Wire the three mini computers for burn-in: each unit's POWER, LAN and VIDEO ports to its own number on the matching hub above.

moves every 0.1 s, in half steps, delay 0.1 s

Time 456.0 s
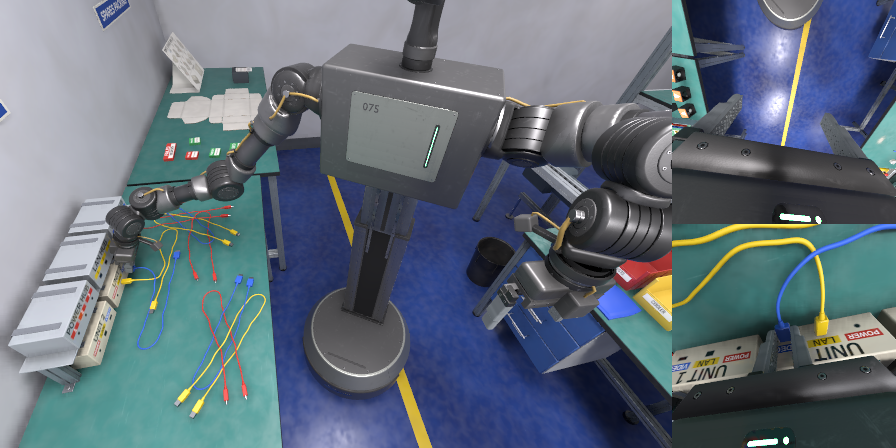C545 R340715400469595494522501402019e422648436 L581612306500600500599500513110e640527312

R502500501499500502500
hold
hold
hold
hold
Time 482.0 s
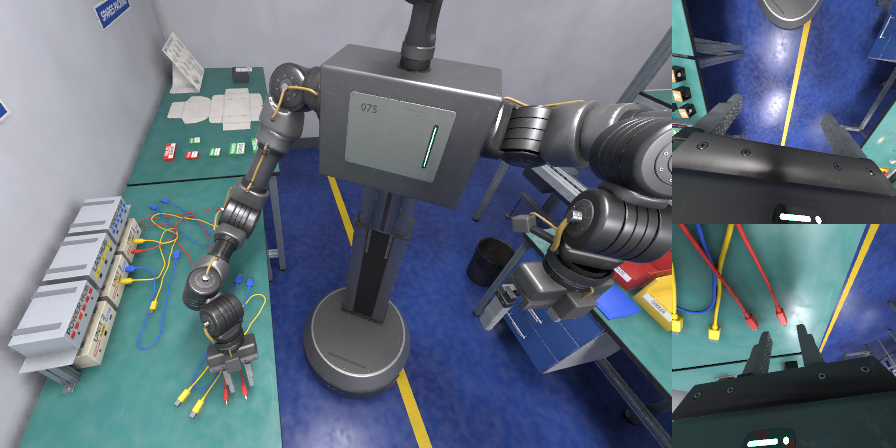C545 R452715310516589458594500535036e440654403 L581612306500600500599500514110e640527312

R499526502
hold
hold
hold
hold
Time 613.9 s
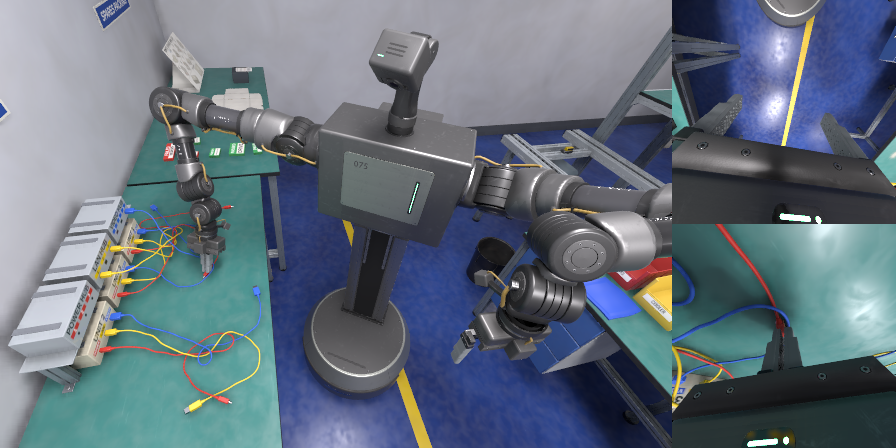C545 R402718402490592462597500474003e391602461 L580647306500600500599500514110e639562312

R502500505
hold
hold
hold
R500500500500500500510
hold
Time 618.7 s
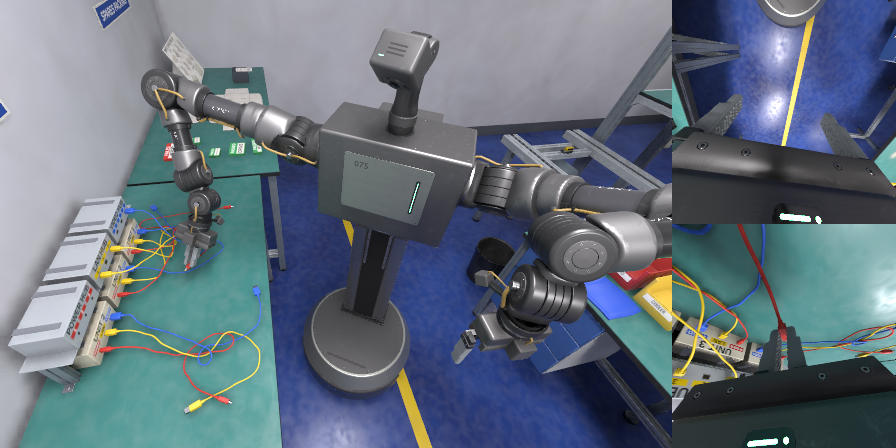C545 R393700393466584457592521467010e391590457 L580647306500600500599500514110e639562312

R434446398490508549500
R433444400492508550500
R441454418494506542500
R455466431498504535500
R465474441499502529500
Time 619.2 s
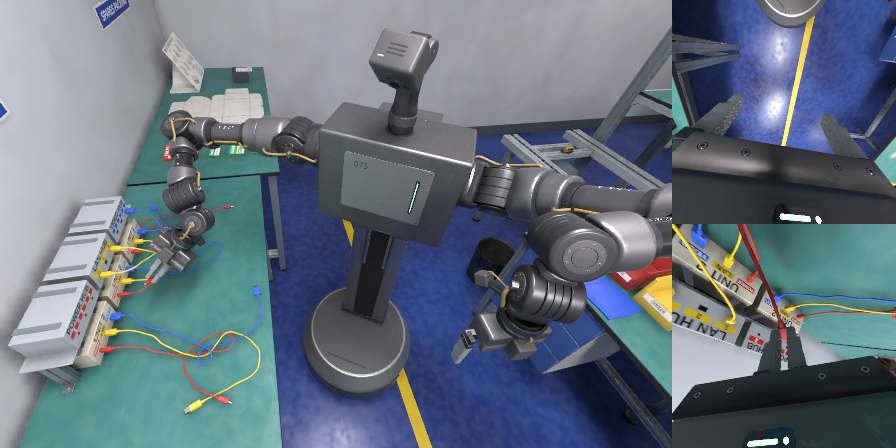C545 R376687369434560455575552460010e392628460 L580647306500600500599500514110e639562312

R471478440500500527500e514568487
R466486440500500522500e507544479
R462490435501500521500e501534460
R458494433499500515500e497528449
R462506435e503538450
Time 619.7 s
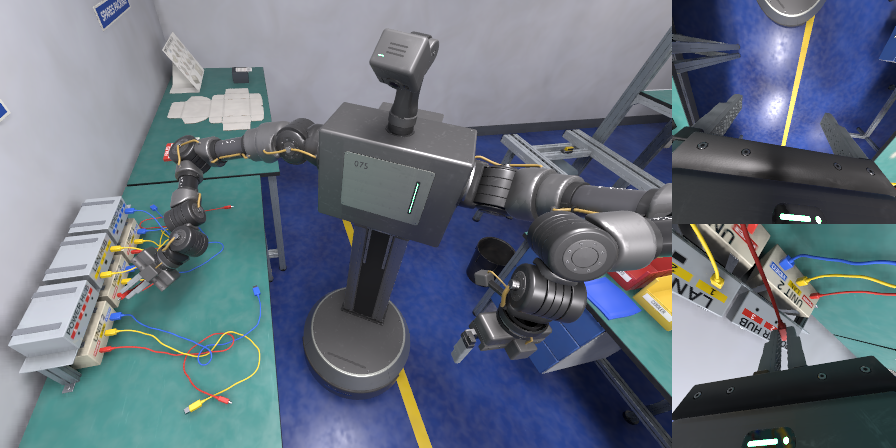C545 R368684354424548456564565459010e394641452 L580647306500600500599500514110e639562312

R481504454500502500500e513548466
R510494480499510493500e530574482
R530480507498516487500e554606492
R534476518497520485500e586646482
R523480525497530480500e613660453
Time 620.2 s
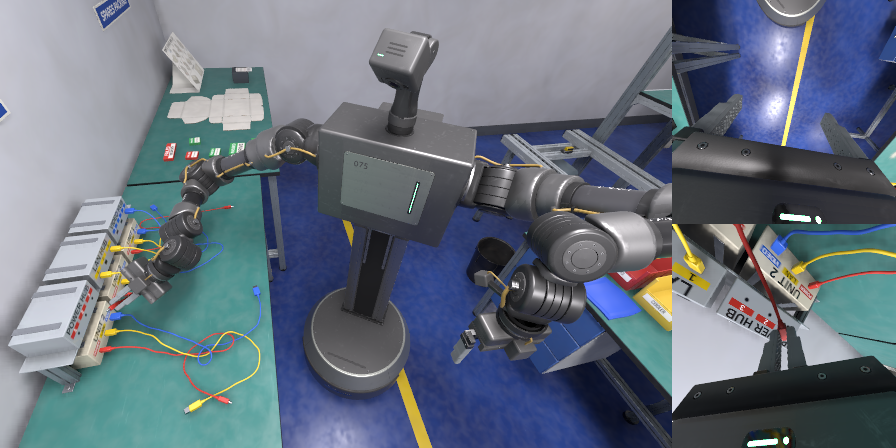C545 R369682349423551462564560453010e404663447 L580647306500600500599500514110e639562312

R519492528495540470500e613638421
R513498527494550463500e590592405
R500502522490554459500e557548399
R485506519487556455500
R475512514482556452500
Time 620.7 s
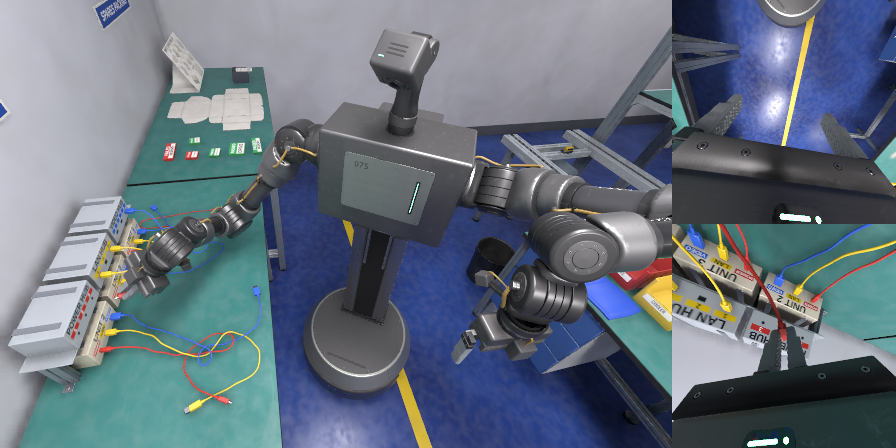C545 R371681356430570484557540428010e423684430 L580647306500600500599500514110e639562312

R466514509479554453500
R459516506476552456500
R457516505476548460500
R455518504477538470500
R456518502483526480500
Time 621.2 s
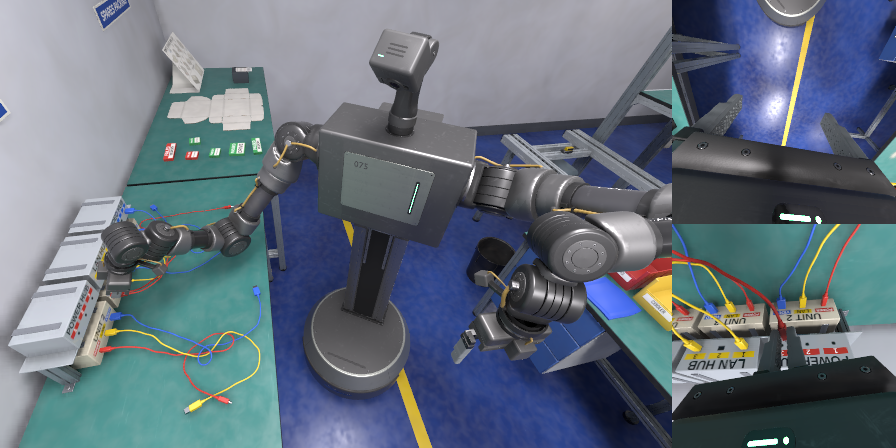C545 R362685358457590494530507405010e426683410 L580647306500600500599500514110e639562312

R458518503491512491500
R467514503
R481508501
hold
hold
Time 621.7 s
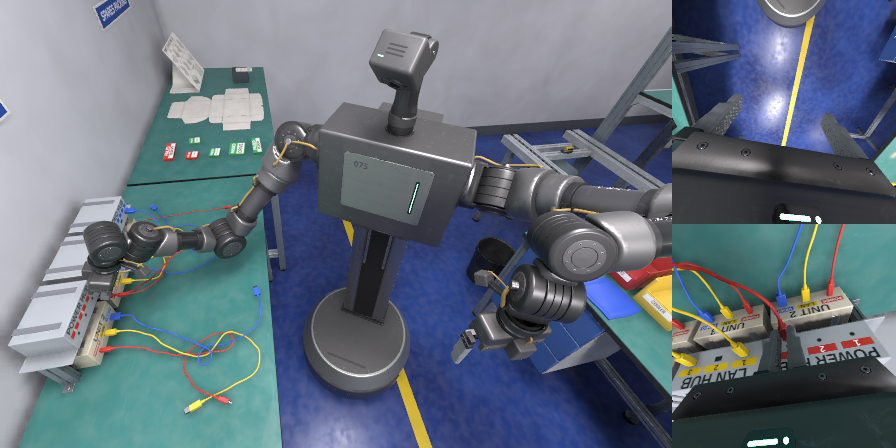C545 R354689359462592492522500402010e424681406 L580647306500600500599500514110e640562312

hold
hold
R494500499
R488498496
R488498496
hold
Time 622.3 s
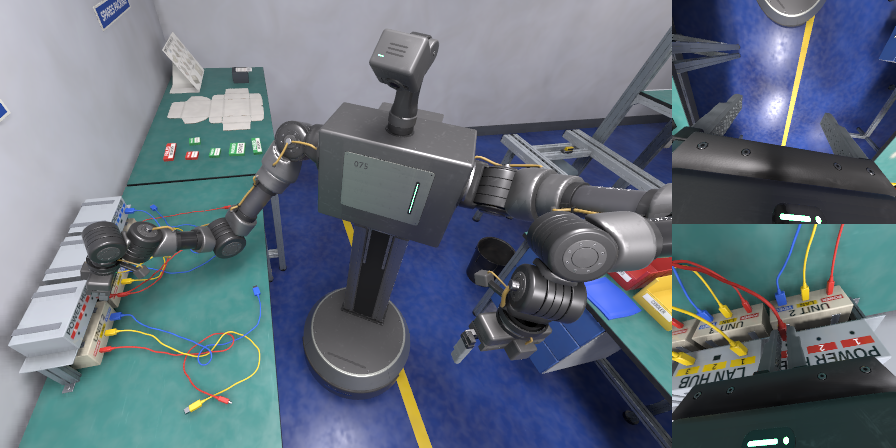C545 R353689358462592492522500402010e424680406 L580647306500600500599500514110e639562312

hold
hold
R496498500
R491498500498502499500
R488498498
R486500497
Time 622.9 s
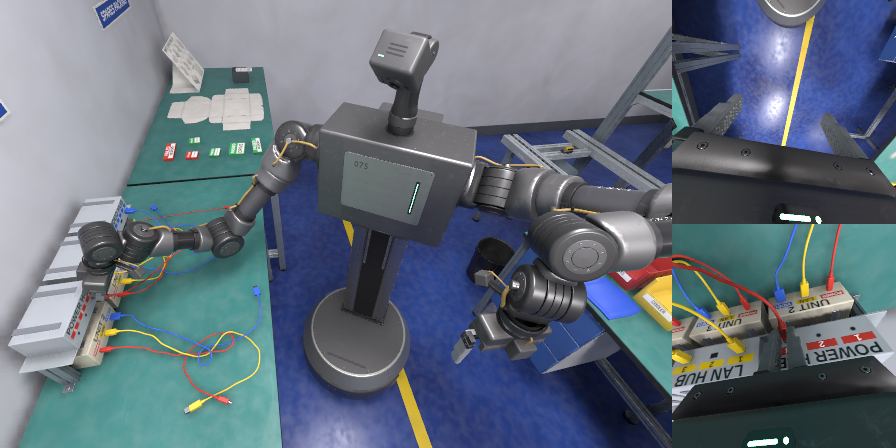C545 R351689358462592491521500402010e423679405 L580647306500600500599500514110e639562312

R484500496
R479498493
R474498493500500504500
R468498492498498508500
hold
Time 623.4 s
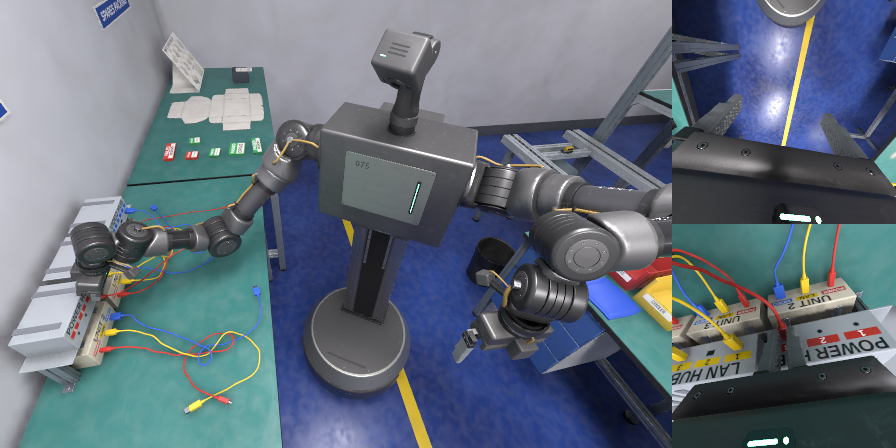C545 R349689357463593493521501402010e421677404 L581647306500600500599500514110e639562312

hold
R488500496497500505500
R498500499498500504500
R501500498
hold
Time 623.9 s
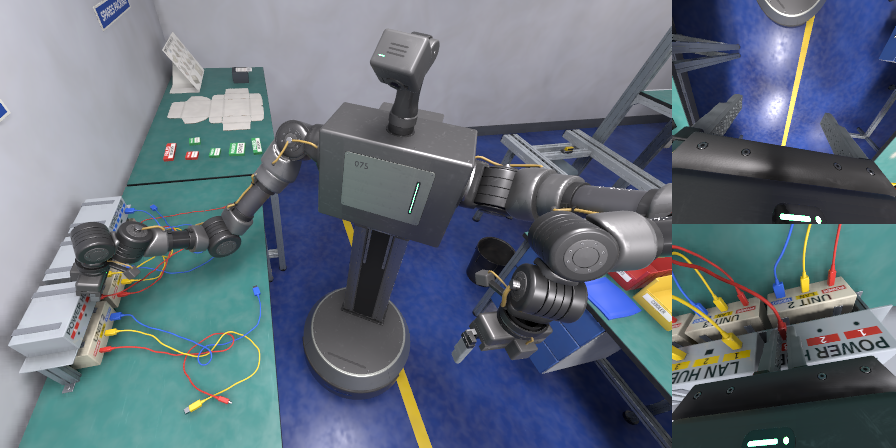C545 R349689357462592492522500402010e421677404 L580647306500600500599500514110e640562312

hold
R500498500498500499526
hold
hold
hold
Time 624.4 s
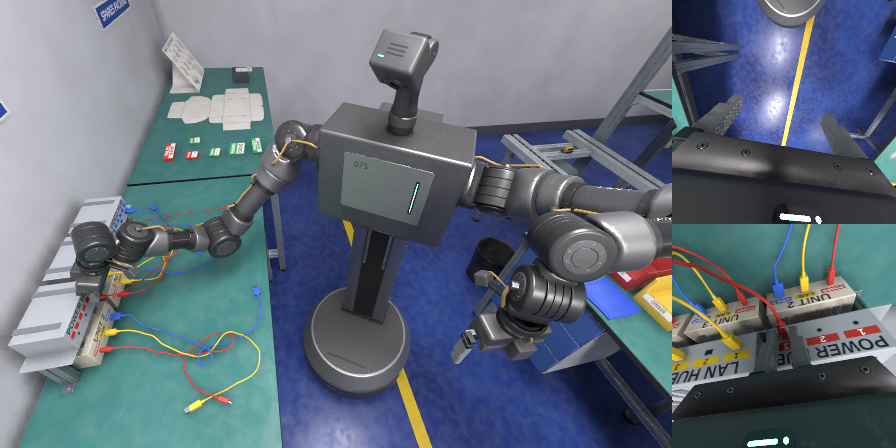C545 R348689357462592491522500402031e421677404 L580647306500600500599500514110e639562312

R502500501
hold
R502498501
R504486500
R511474501500500504500
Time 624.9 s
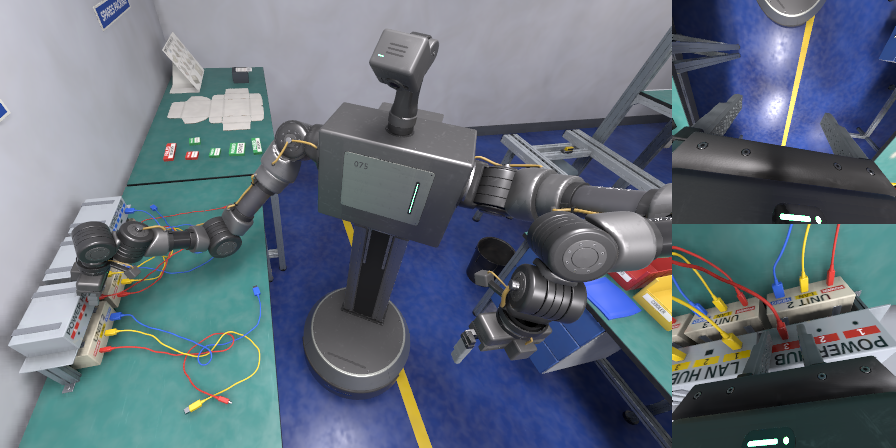C545 R349688357462592491522500402036e422677404 L580647306500600500599500514110e640562312

R532464508497500514500
R556466513495500527500
R572468517491500534500
R570474514494498533500
R558490492501488525500
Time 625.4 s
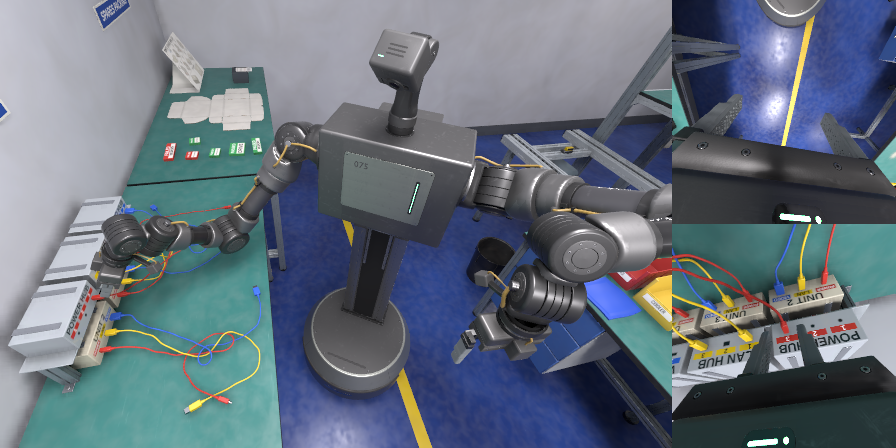C545 R360680360446583488522500402036e425683413 L580647306500600500599500514110e639562312

R547506466510476519500
R543516443519462519500
R548518430526452525500
R555520425526446527500
R559520420525442531500
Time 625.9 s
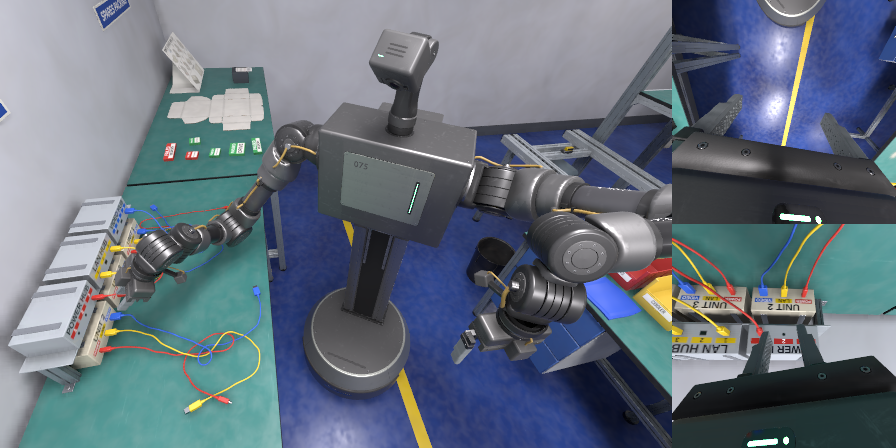C545 R372682349435573481546519413036e425685421 L580647305500600500599500514110e639562312

R561520417521440533500
R559520416518440534500
R552516426514446530500
R544512437509454525500
R540510444506458523500
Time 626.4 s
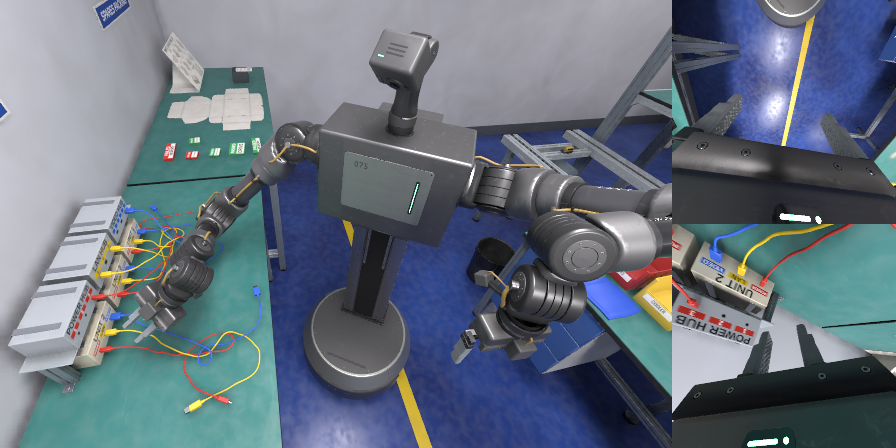C545 R386687330430559461570547446036e414675425 L580647306500600500599500514110e639562312

R536512453503464520500
R531512458503470515500e437394465
R531512462502474510500
R529512470498472504500
R534516477496464495500 L500500500
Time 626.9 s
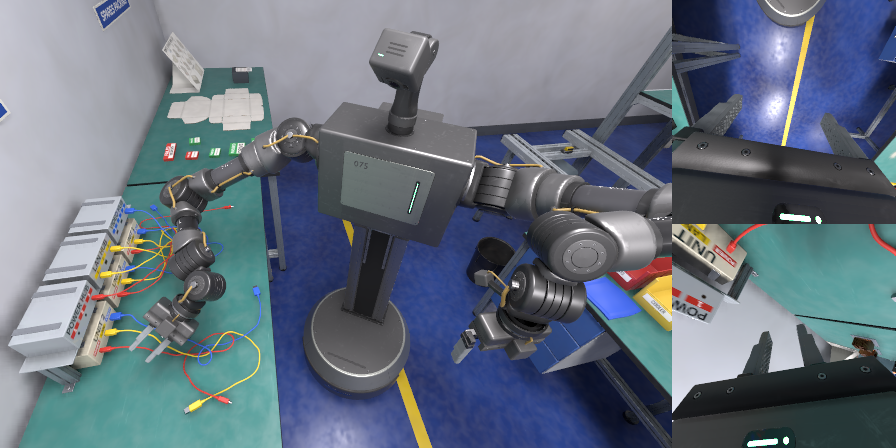C545 R395690318436551442575559469036e396647418 L580647305500600500599500514110e639562312

R541516478496452491500
R550518474497444489500e484466523
R556520470502442492500
R560520468507444495500
R562524471513448498500
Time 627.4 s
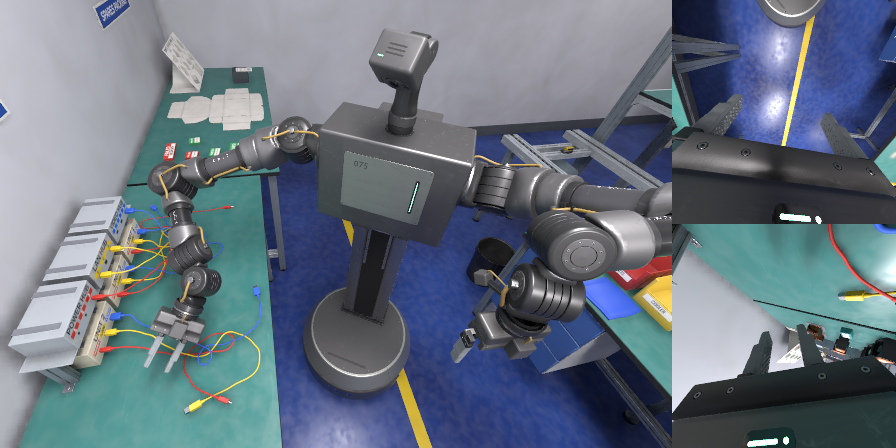C545 R405694313465553423584554499036e392640421 L580647306500600500599500514110e639562312

R562524471519452499500
R562526476526454498500
R559526477534458500500
R558530480541460499500
R558530480547458500500
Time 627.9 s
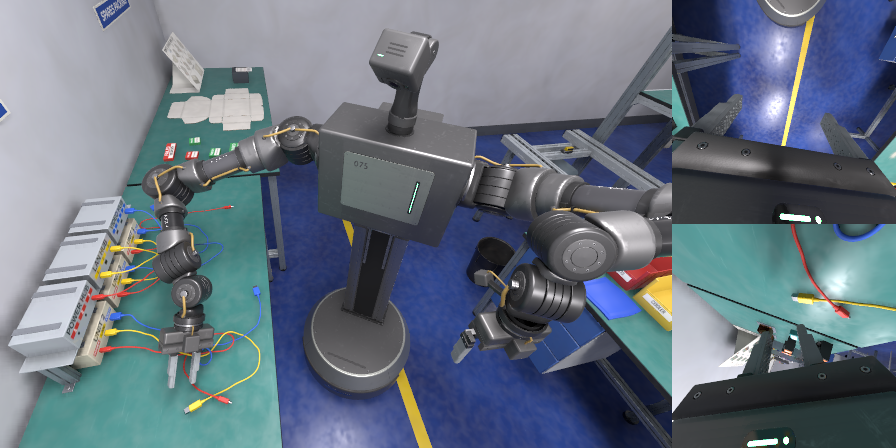C545 R420701306496569428577548542036e393637413 L580647306500600500599500514110e639562312

R556530484553458498500e532466386
R556528488556454500500e547462371
R551526493561452500500e566456356
R546522494558452501500
R539516493549458501500
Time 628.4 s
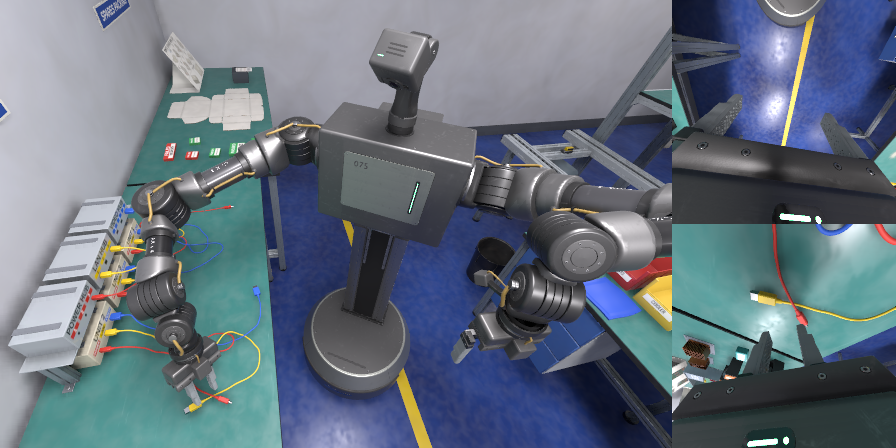C545 R433708303517593468553518583036e402630385 L580647306500600500599500514110e639562312

R532512494536468501500 L502500501
R520506497
R506500501506494501500
R498500504
hold
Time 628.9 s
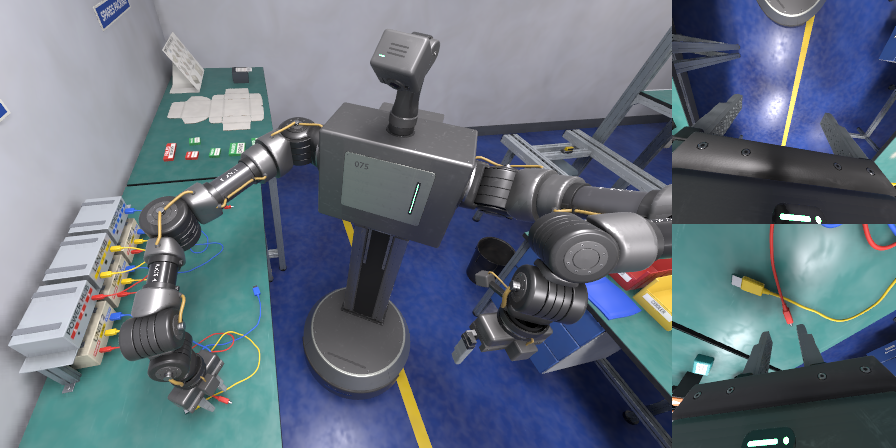C545 R439710302521597492536500593036e416625366 L580647306500600500599500514110e640562312

hold
hold
R501500498
R501500498
hold
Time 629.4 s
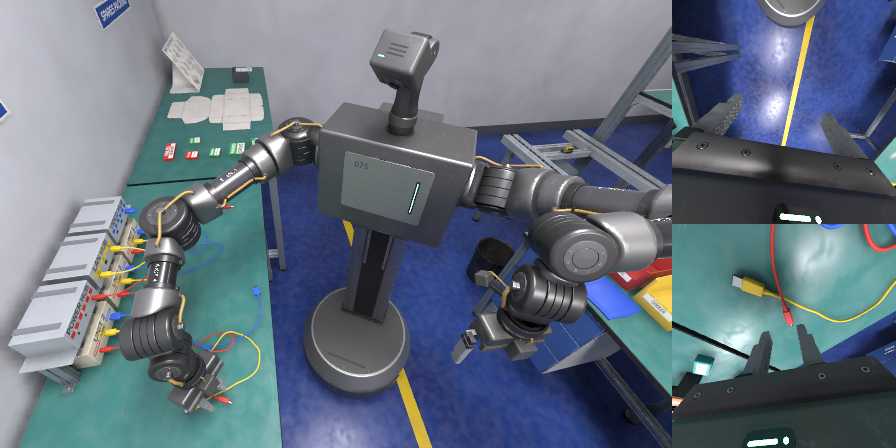C545 R439710302521597492536500593036e416625366 L580647306500600500599500514110e640562312

hold
hold
R500500500500500500489
L500500500
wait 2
R502504501500498500500
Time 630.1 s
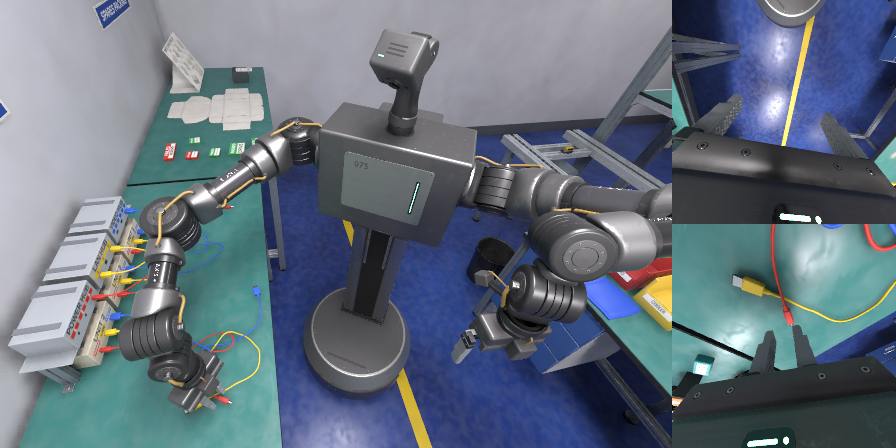C545 R439710302521597492536500593025e416625365 L580647306500600500599500514110e639562312

R503516504500488500500
R504528505500482500500
R503532504500486500500
R502528501500494500500
R500518500
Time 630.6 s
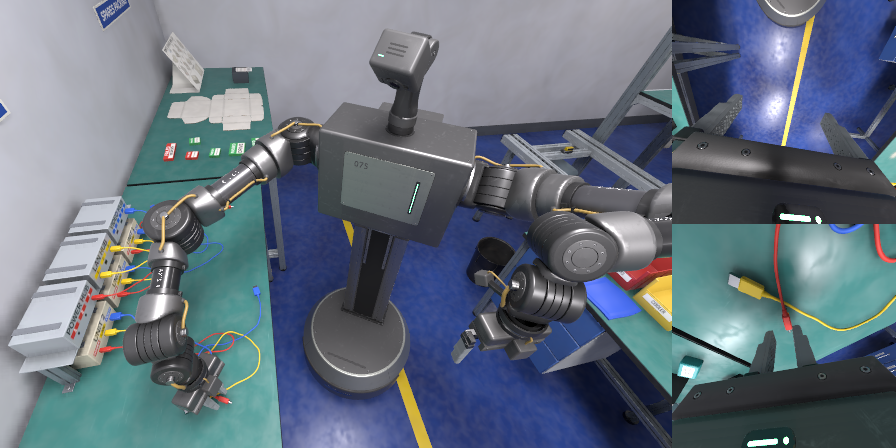C545 R439715303522597493528500596025e418627364 L580647306500600500599500514110e639562312

hold
R500502500
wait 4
R499500502
hold
R499498502
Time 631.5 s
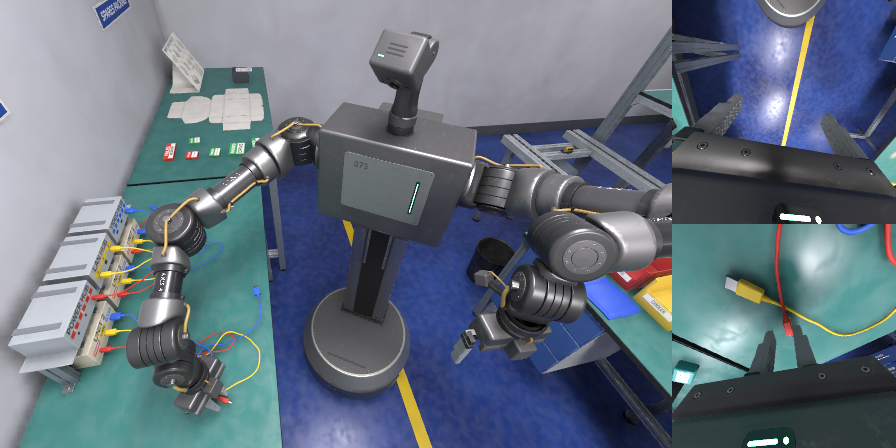C545 R439717303522597494528500596025e419629364 L580647306500600500599500514110e639562312

hold
hold
hold
R502504501
R502508501500502500500
R502516501
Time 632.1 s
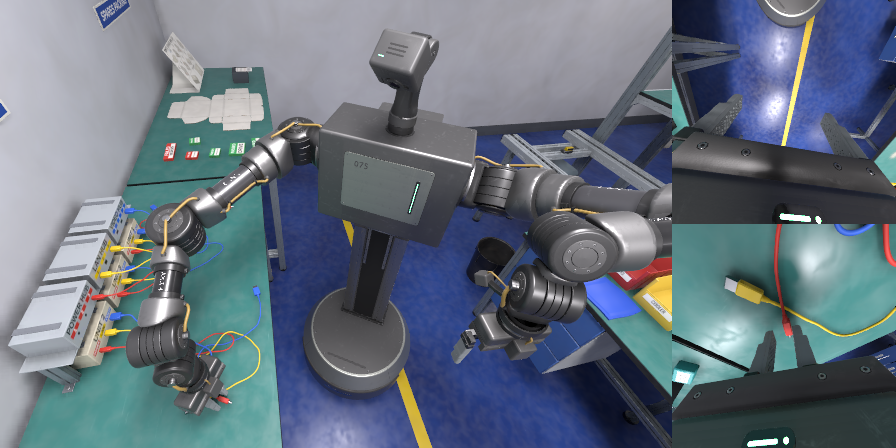C545 R439717303522597494528500596025e418629364 L580647306500600500599500514110e639562312

R500522500
R500520500
R500512500
R500504500
hold
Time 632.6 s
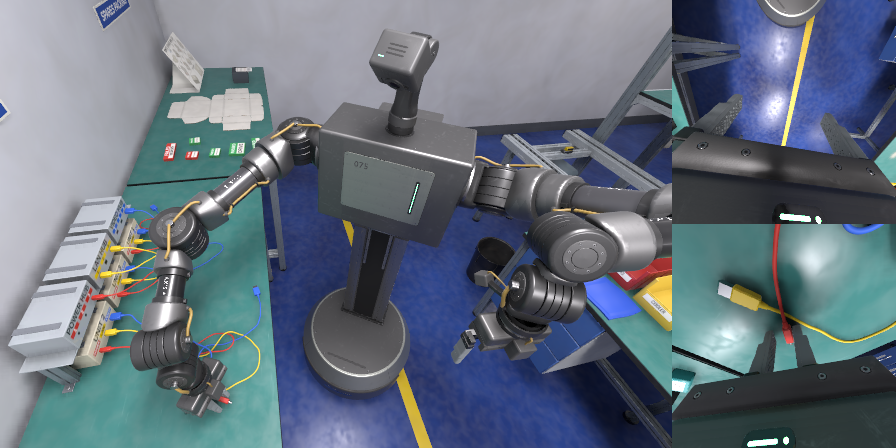C545 R439721303522597493529500596025e419631364 L580647306500600500599500514110e639562312

hold
R500500500500500500475
hold
hold
hold
hold
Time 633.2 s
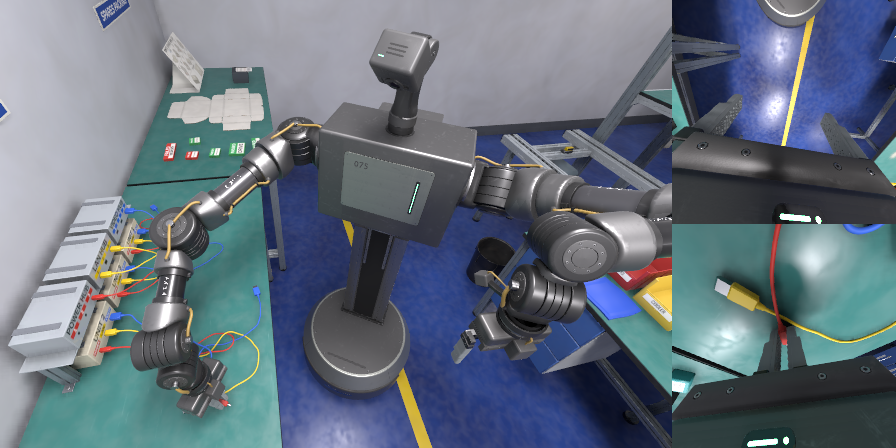C545 R439721303522597493529500596010e420631364 L580647306500600500599500514110e639562312

hold
R500498500
R500484500
R496468503502502501500
R483458511504516505500
R466456518511532508500e482464509
R447456529517552515500e481450506
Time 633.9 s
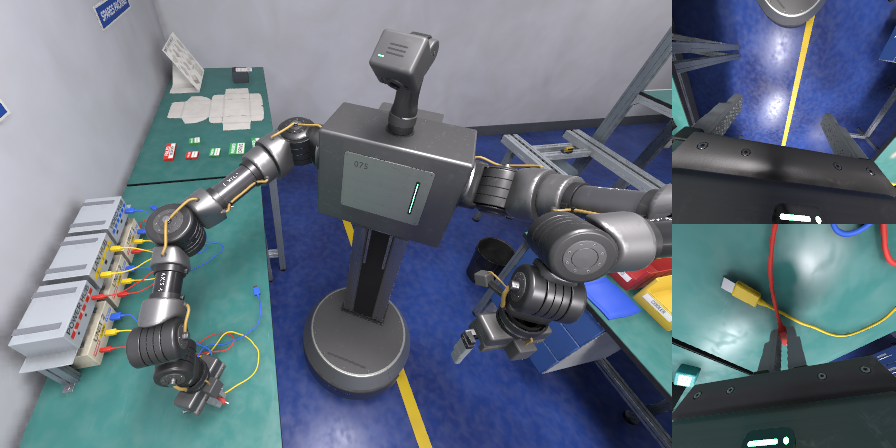C545 R438716303520598494532499595010e418628365 L580647306500600500599500514110e639562312

R435454534519566519500e482436504
R428456539517576524500e480434508
R425458540514576525500e485432508
R420458542510578528500e486430506
R417458543508578529500e486436509
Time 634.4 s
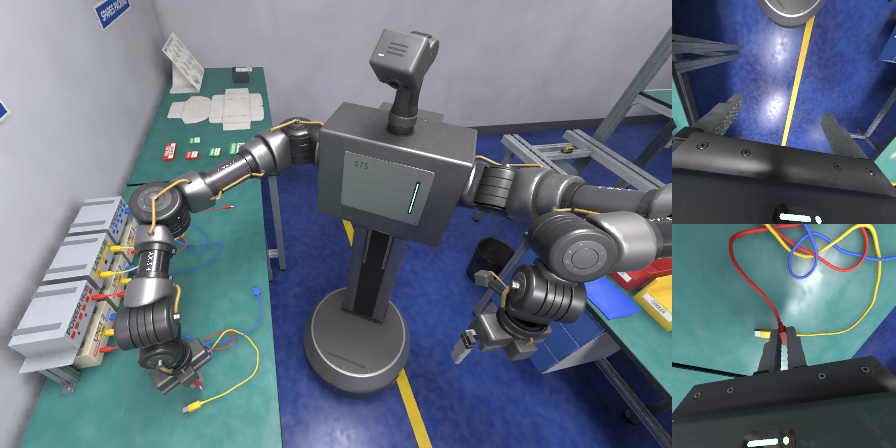C545 R421705313500600501581499559010e412611367 L580647306500600500599500514110e639562312

R417458543501578528500e484448519
R417458543498578526500e481454524
R419460543492576523500e478460529
R417460543488574523500e471470539
R419462543483574520500e468476544
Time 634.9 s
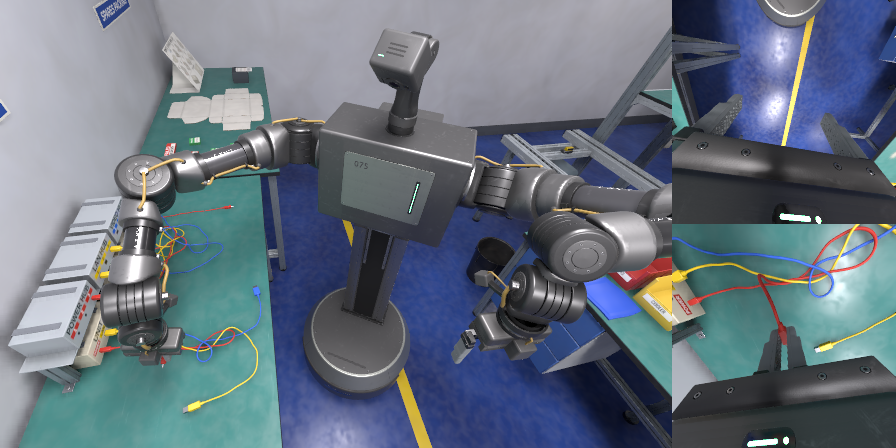C545 R401695323481598506598519498010e407600374 L580647306500600500599500514110e639562312

R420464542480572517500e468472549
R419468543478570511500e466478552
R420470542476570508500e463484562
R423478539473572504500
R423486539472574501500
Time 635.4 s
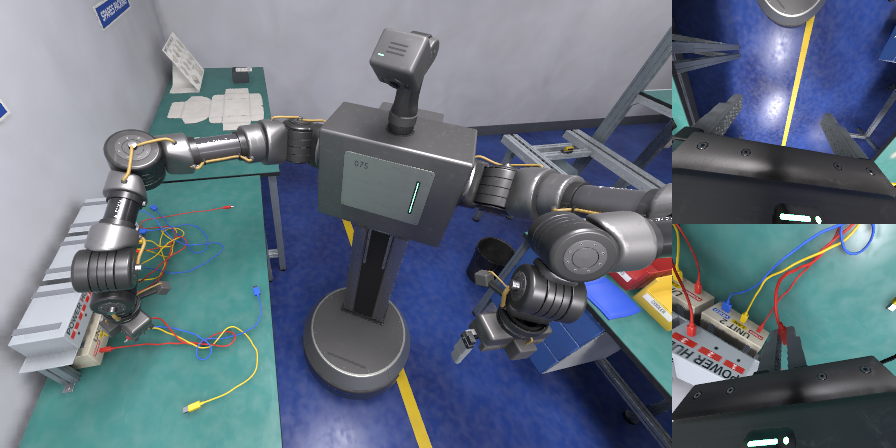C545 R383687332474596504580524444010e400596385 L580647306500600500599500514110e639562312

R427492536470574498500
R429500537471572494500
R434510536477562492500
R438518533483546493500
R445524528491526495500
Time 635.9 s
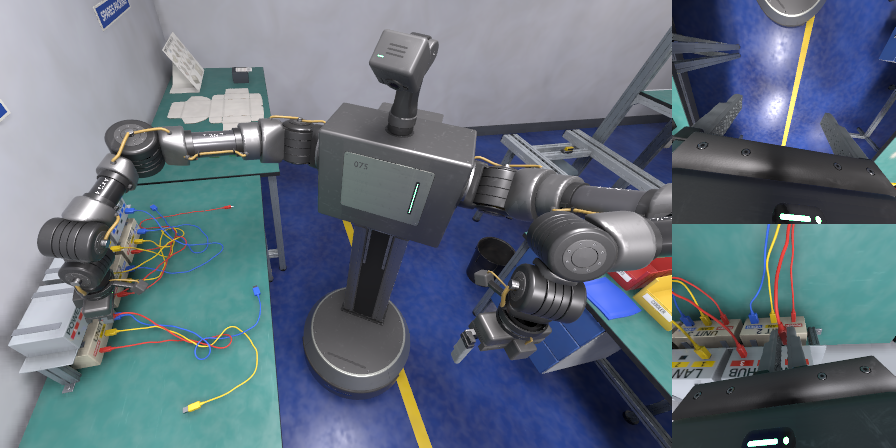C545 R365686342476597497533505406010e393599400 L580647306500600500599500514110e640562312

R454522523
R472514515
hold
hold
R502500501
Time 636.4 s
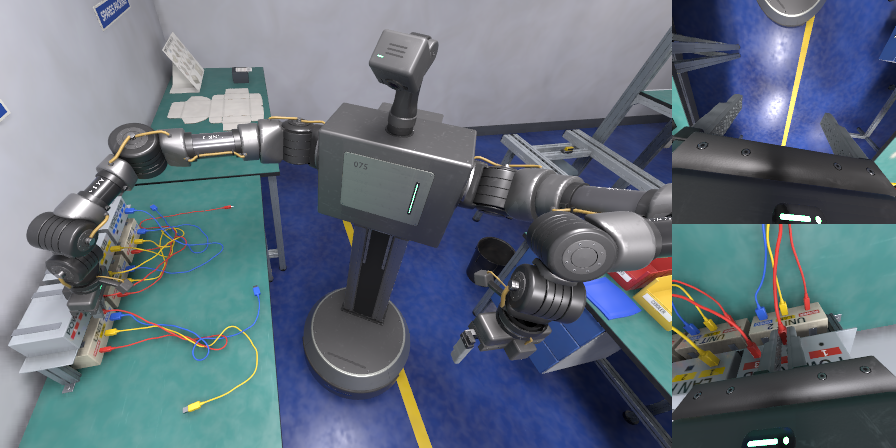C545 R356690346478597496522500402010e391603403 L580647306500600500599500514110e640562312

hold
hold
R496500498498500499500
R494498499
R494498499
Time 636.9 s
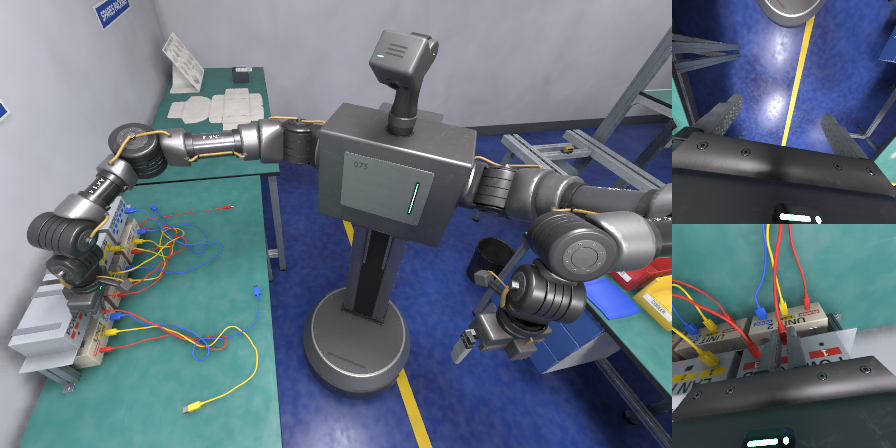C545 R356690346478597495522500402010e391603403 L580647306500600500599500514110e639562312

hold
R498500499
hold
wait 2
R498500499
R496500498
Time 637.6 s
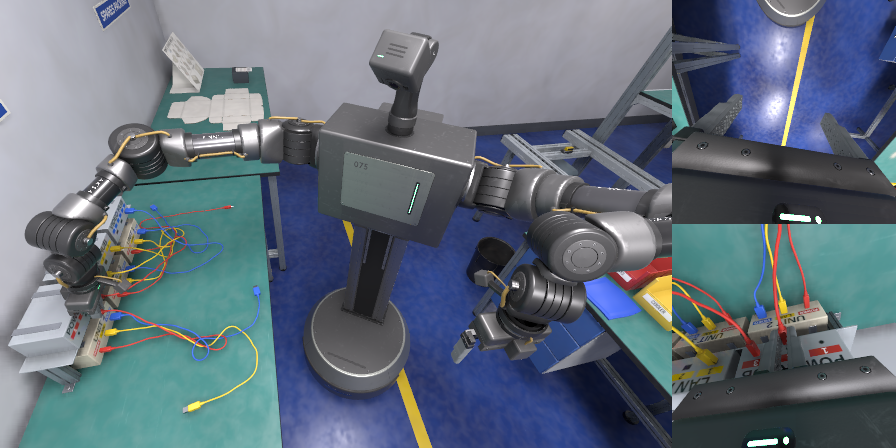C545 R355690346478597495522500402010e391603403 L580647306500600500599500514110e639562312

R490500497
R486498497
R484498496
R480500494499500502500
R474500493500500504500
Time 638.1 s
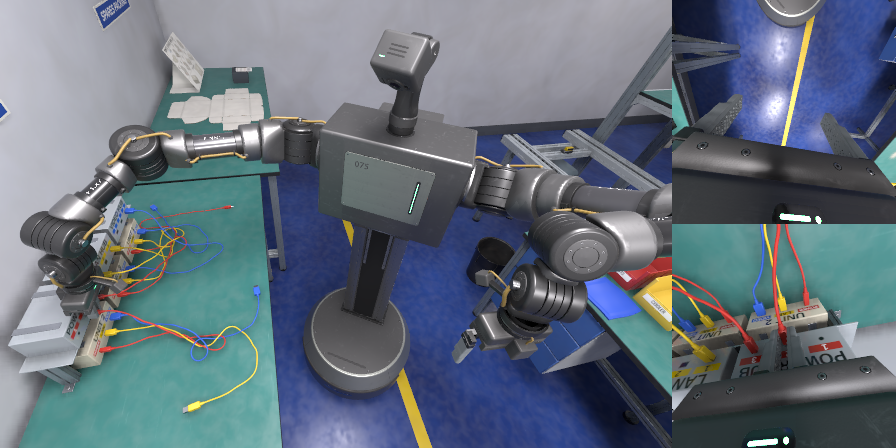C545 R353690346479598495522500402010e392604401 L580647306500600500599500514110e640562312

R470500493499500506500
R470500493
R473500495
R488500498
R501500503496500503500
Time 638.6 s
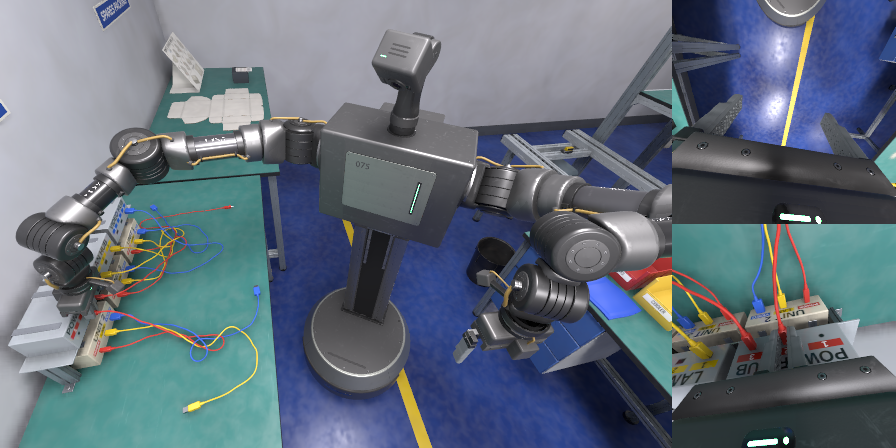C545 R352690345479598496522501402010e392604399 L581647306500600500599500514110e640562312

R504500502
L497500501
L502500501
hold
hold
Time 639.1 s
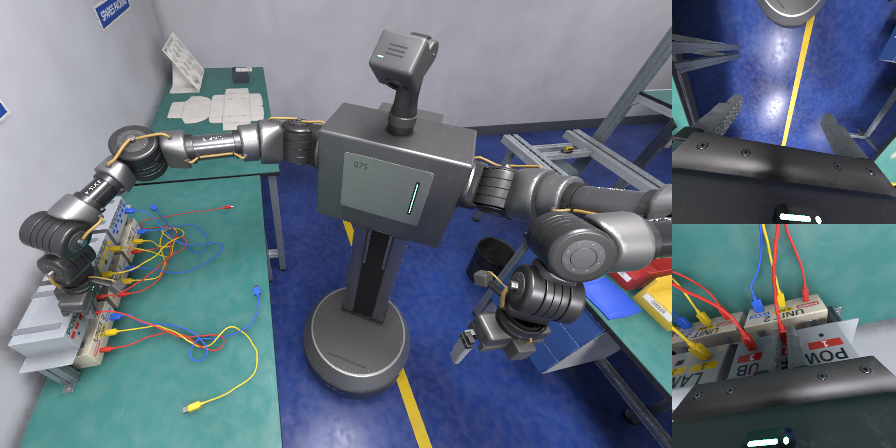C545 R352690345477597494522499402010e391604402 L580647306500600500599500514110e639562312

R504500502501500498526
hold
hold
R501498498
hold
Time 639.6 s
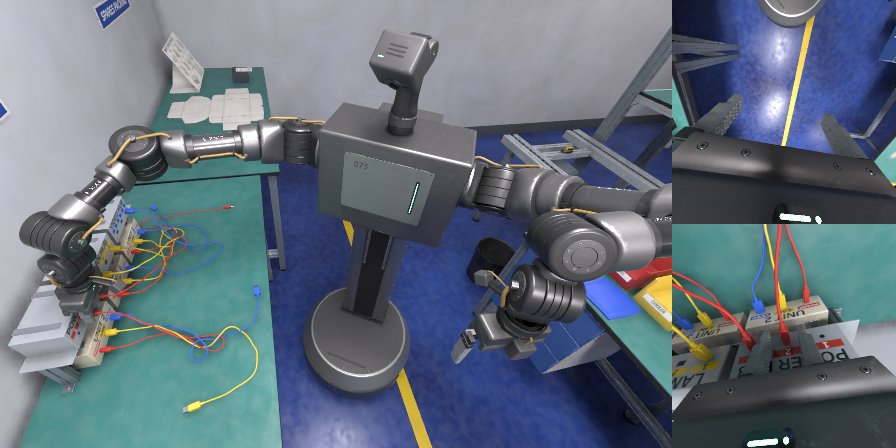C545 R352690346478597495522500402036e391604402 L580647306500600500599500514110e639562312

hold
R502492501
R506480501
R522472518500492500500
R550476546502478501500
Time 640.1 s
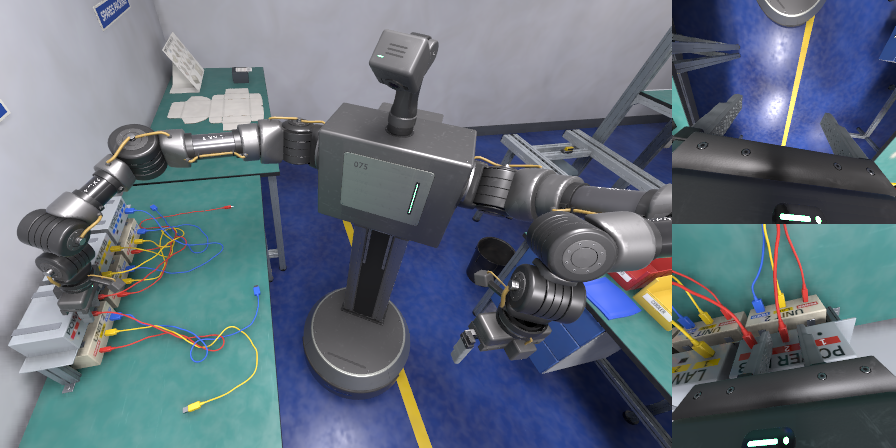C545 R353688345478597494522499403036e391603402 L580647306500600500599500514110e639562312

R564484576500458500500e472486619
R562490593500440500500e476494636
R552494604501428498500
R545500609501424498500
R539504611501424498500
